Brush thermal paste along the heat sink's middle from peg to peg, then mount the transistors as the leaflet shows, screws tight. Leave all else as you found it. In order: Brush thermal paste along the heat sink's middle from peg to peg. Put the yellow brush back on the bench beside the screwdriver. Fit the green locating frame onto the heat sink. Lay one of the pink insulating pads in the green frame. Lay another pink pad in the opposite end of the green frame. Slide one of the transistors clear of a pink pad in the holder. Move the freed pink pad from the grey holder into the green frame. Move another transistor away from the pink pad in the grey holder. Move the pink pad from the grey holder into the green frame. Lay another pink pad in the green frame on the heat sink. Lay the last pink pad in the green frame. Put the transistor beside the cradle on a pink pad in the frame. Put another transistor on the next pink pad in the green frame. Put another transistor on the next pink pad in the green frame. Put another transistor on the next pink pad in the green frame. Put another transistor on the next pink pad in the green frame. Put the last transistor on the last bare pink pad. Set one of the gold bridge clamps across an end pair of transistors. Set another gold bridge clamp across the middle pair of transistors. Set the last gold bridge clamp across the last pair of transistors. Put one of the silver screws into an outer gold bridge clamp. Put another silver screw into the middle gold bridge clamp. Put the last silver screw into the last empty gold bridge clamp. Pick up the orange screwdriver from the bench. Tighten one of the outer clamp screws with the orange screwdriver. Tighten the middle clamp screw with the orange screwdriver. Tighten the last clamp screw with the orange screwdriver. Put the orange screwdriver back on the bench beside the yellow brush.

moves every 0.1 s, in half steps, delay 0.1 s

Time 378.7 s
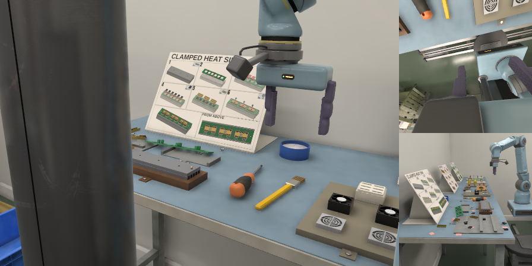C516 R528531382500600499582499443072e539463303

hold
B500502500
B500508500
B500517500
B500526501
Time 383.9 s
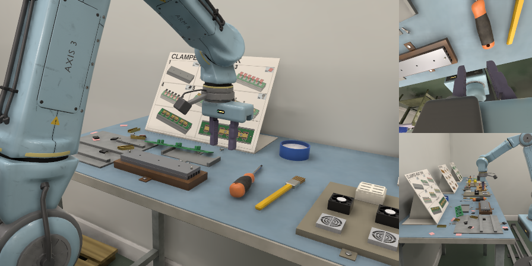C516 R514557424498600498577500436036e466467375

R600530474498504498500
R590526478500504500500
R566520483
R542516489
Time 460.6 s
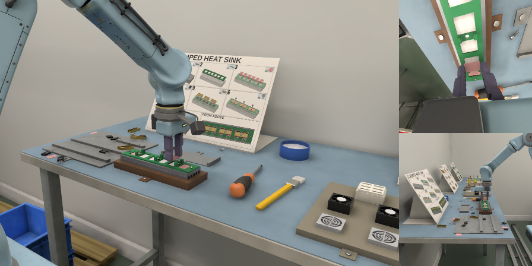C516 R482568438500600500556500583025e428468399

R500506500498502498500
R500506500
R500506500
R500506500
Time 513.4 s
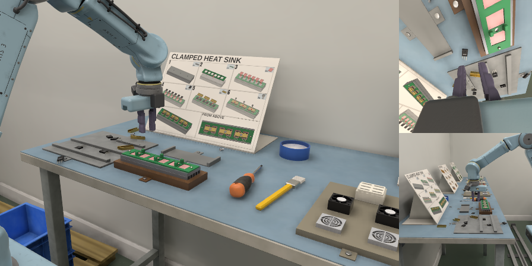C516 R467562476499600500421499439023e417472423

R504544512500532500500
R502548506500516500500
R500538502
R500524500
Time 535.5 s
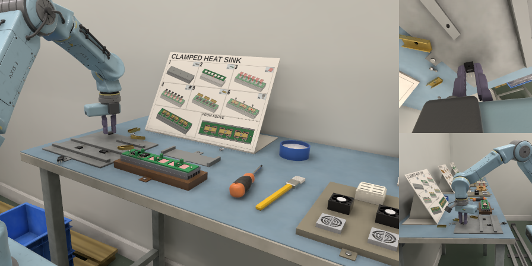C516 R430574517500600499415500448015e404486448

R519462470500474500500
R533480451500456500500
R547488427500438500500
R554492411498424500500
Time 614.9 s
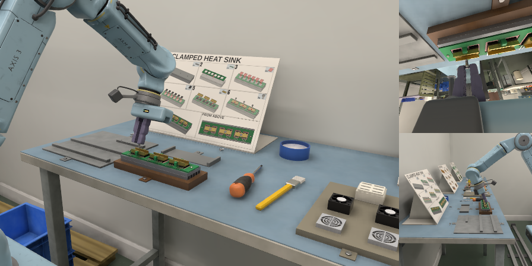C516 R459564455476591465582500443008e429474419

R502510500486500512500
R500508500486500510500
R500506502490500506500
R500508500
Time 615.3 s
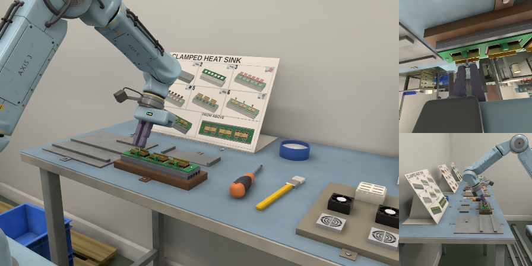C516 R460565455470585457582500443008e433478423

R502510500
R500508500
R500508502
R500508500
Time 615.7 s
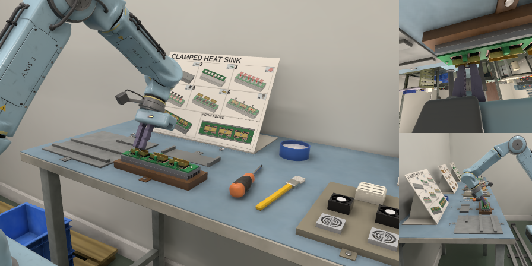C516 R460567456470585456583500444008e434479424

R500504500500500502500
R500502500
hold
hold
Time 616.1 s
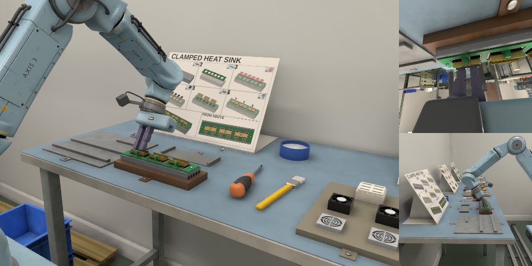C516 R460568456469584456583501444009e434479424

hold
R500500500500500500510
R500500500500500500504
hold
hold
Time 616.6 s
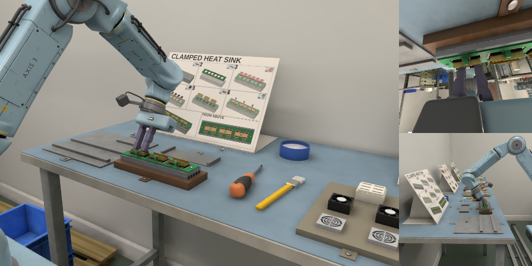C516 R460568456469584456583501444013e434479424

hold
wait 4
R498490500
R498480500
R502468502
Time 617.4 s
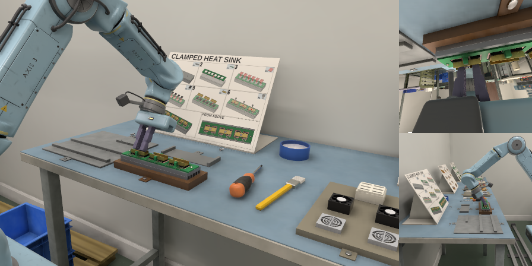C516 R460567456469584456582501443013e433478423

R510464508502500498504
R528480518508502494500
R549500531512504490500
R573514545516504488500
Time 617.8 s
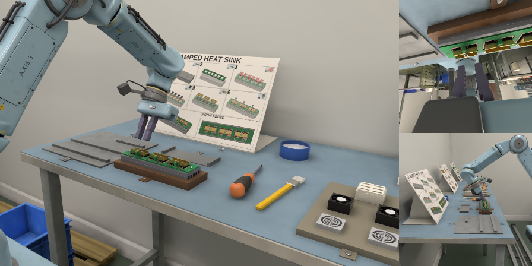C516 R464562459471587460582501443017e434479423

R591516556522504484500
R601518562526504480500
R603520564526506480500
R603520566524506480500
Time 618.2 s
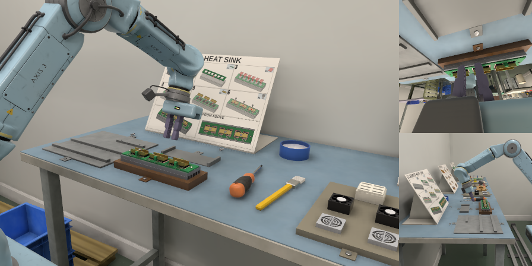C516 R484565471481595476580500440017e444487428

R603520566524506480500
R597516562524506480500
R585516553522504482500
R563512541516504486500
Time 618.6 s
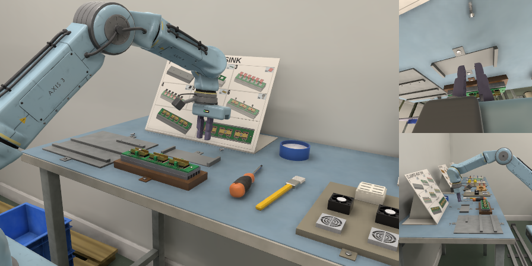C516 R506569484494600493577500437017e453497433

R542512527512502490500
R522510514
R508510506
R500508502
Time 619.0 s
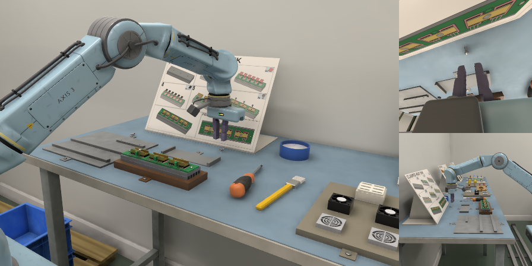C516 R514572489500600500577500436017e456501434

R500506500
hold
hold
hold
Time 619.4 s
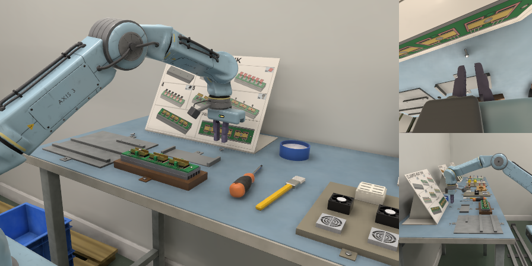C516 R514573489500600500577500436017e456501434

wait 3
R500506500
R500514502
R500522504500498500500
R502526504
R502524502
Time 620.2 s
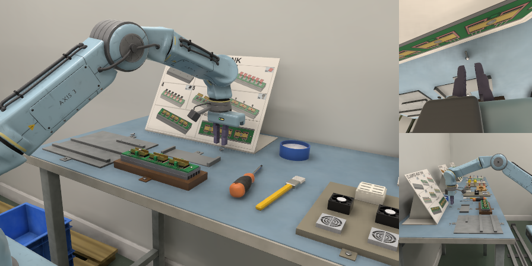C516 R514576489500600500577500436017e457503435

R500520500
R500512500
R500508500
hold
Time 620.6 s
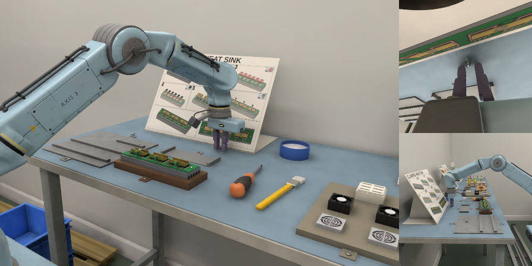C516 R514580489500600500577500436017e457504436

hold
R500500500500498500492
hold
hold
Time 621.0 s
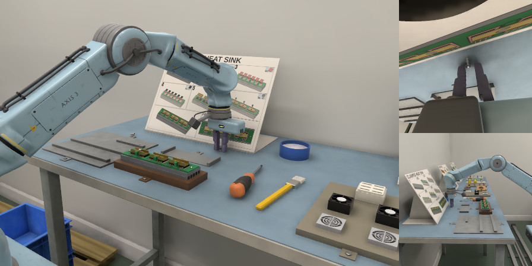C516 R514580489500600500578500437010e457504436

R500500500500500500497
hold
hold
hold
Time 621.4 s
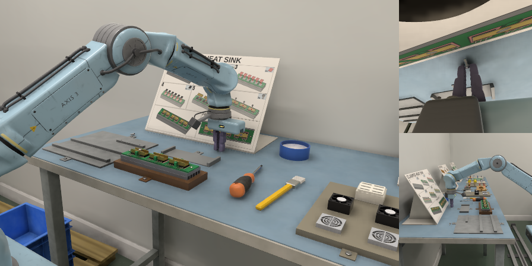C516 R514580489500600500578500437008e457504436

hold
R500486500
R500470500
R496446496
R490430490498500500500
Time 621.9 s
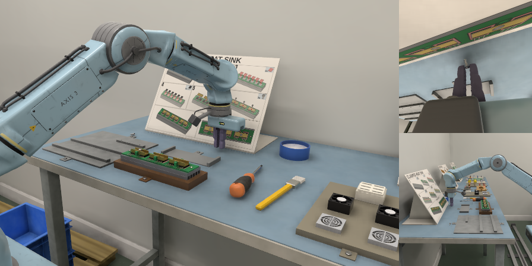C516 R514576489500600500578500437008e456502435

R476426474496500504500
R461438457492498508500
R443460433488498510500
R427482419484498512500
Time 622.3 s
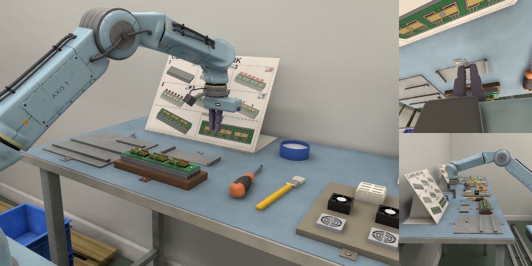C516 R507561482497600496578500438008e449491429

R422494409482496514500
R420500409482496514500
R418500407482496514500e457452451
R418500409482496514500
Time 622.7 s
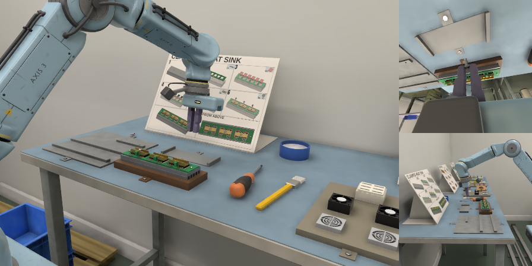C516 R490560463488598483580500440008e439479418

R420500407482496512500
R421504411482496512500
R433514425484496512500
R449528443488496510500
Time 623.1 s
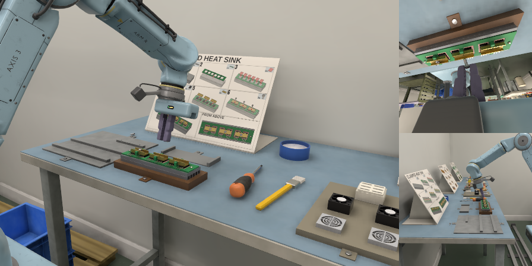C516 R472560444480594471582500442008e429472410

R469542465492498506500
R484548484
R496542496498500502500
R500526500
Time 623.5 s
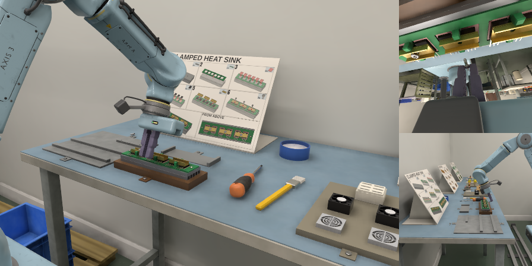C516 R466568438477591466582500443008e430472411

R502514504
R504504506
R504496506
R504496504
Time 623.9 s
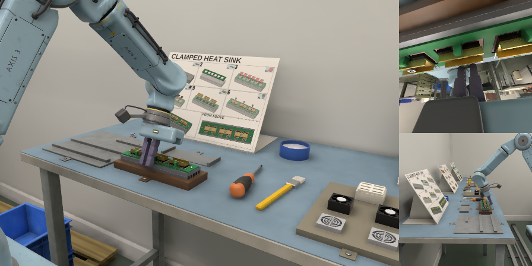C516 R467571438476591466582500443008e432473412

R504494504
R504494506
R504494506
R504496506
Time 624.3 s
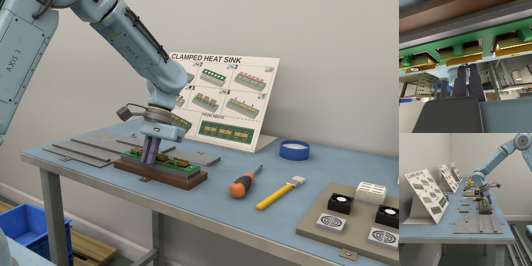C516 R467570439476591466582500443008e432473413

R506496506
R506496508502500498500
R506498508
R506498506
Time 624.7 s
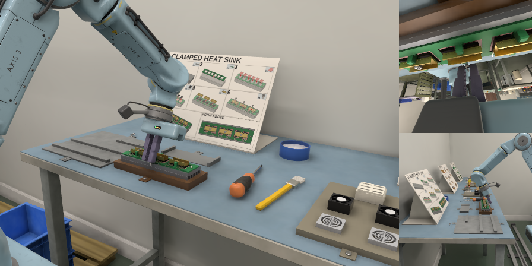C516 R468570440476591466582500443008e432474413

R504494504
R502488502
R502480502
R502474502
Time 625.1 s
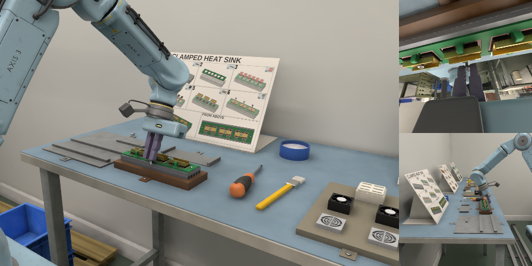C516 R468568441477591466582500443008e431473412

R500476502
R502482504
R506492510
R512498516
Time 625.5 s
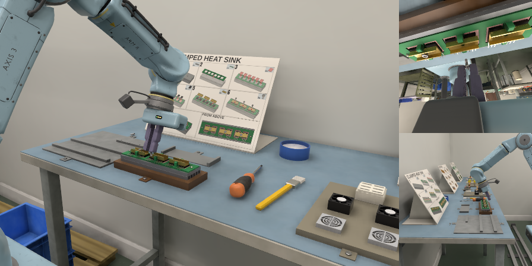C516 R469563442477591467582500443008e430472412

R514502520
R514502522
R512500518
R508500510
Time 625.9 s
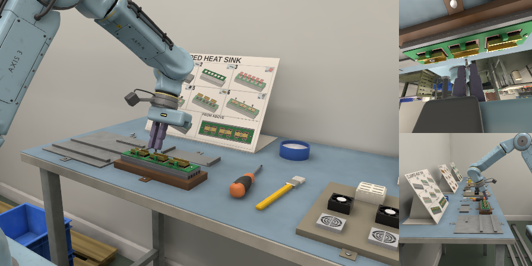C516 R472563446477591467582500443008e433475415

R504500504
hold
hold
hold
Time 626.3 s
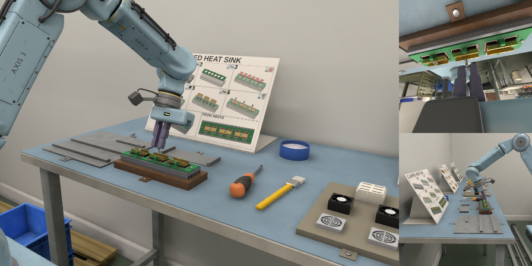C516 R473563447477591467582500443008e433475415

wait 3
R500502500498500502500
R500504500494500504500
R500508500490500506500
R500510500488500508500
R500510500490500506500
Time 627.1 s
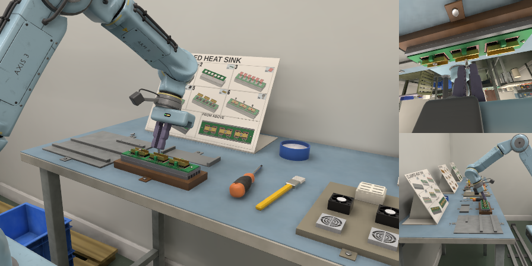C516 R473565447474589462582500443008e436477418

R500508500492498504500
R500508500
R500508500498500502500
R500508500
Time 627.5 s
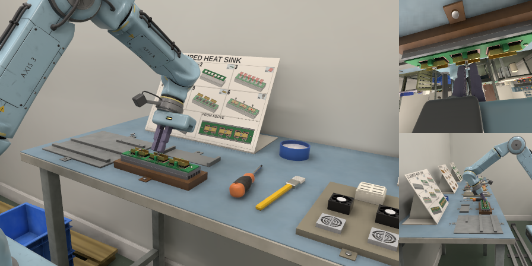C516 R473566447472586457583500444008e438479420

R500508500
R500508500
hold
hold
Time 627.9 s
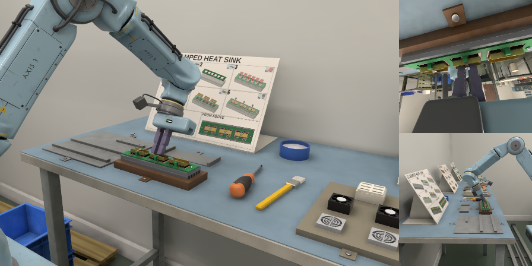C516 R473568447471586457583500444008e438480420

hold
R500500500500500500505
hold
hold
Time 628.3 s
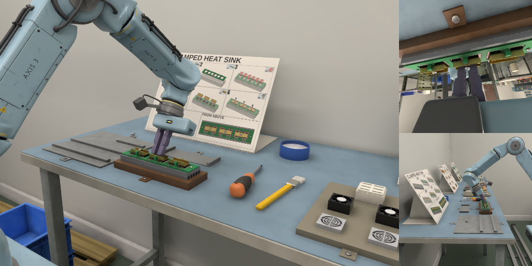C516 R473568447471586457583500444013e438480420

hold
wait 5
R498492500
R498482502
R498470504502498498500
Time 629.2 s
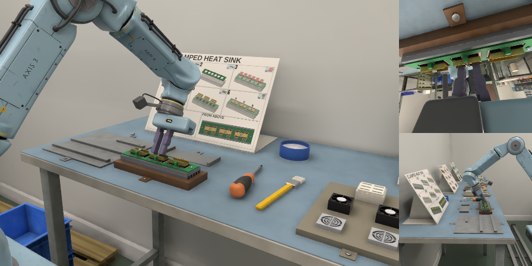C516 R472566447471586457583500444013e437479420

R496464510502496498503
R492476526504486498500
R485494548508472498500
R477508572514458498500
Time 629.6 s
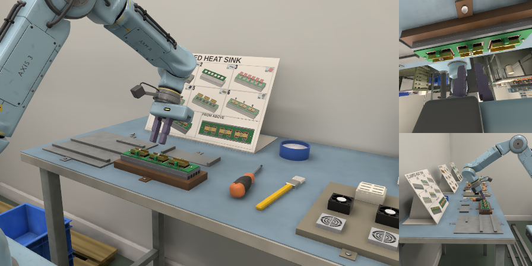C516 R471561453477588458588500453016e434478420

R470512592518448496500
R466514603520442498500
R464512607522440500500
R464514609522440504500
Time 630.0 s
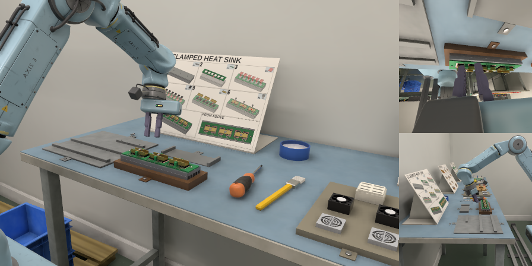C516 R464564474495594465600504494016e432480428

R462514609522440506500
R462514609522440508500
R460512609522438510500
R462514609518438512500e517542544
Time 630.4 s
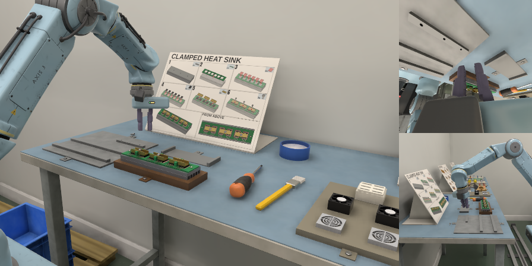C516 R457567496501598478594507534016e432484434

R460514607516440514500
R464514597514446516500
R467510583512452514500
R477510562508466510500
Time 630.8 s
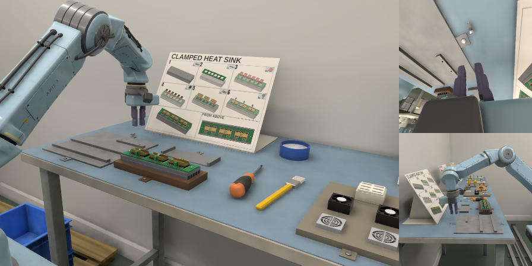C516 R448569520497599490566510574016e435497448

R485510538504478508500
R494510518
R498508506
R500506500502500500500
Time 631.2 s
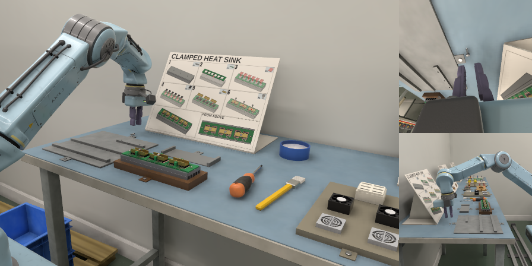C516 R446572525494599491558511581016e436501452

R502504500
hold
R500502500
hold
hold
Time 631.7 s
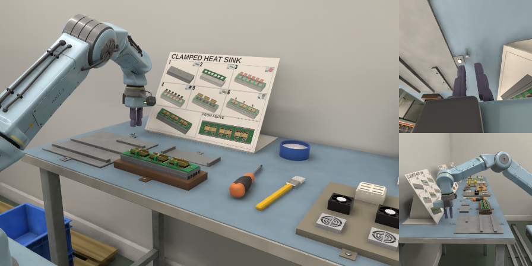C516 R446572525494599492558510581016e436501451

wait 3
R500486500
R500474500
R498468500496500496500
R496474502492500490500
